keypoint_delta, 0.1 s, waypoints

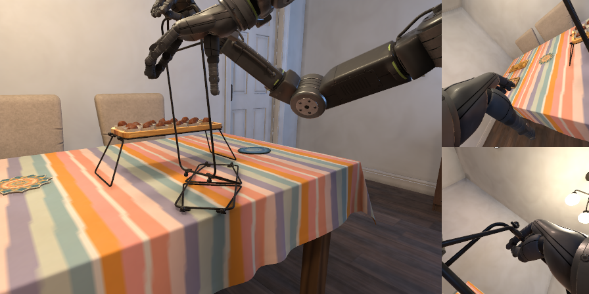R -118 -145 594, -56 41 -72, -25 -91 -32, 0, tips 12 44 100, 22 42 105, 3 38 104, -10 38 102, -24 43 92. L -57 -8 441, -26 97 3, 96 26 -10, 81, tips 13 10 103, 18 -89 104, 3 -90 105, -11 -90 102, -24 -88 86. Camera 286, 0 22 98, 100 -1 0

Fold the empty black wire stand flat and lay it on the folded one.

R491484487543545511538542498t496495502i500501500m500501500r500500500 L500500500500500500500500500
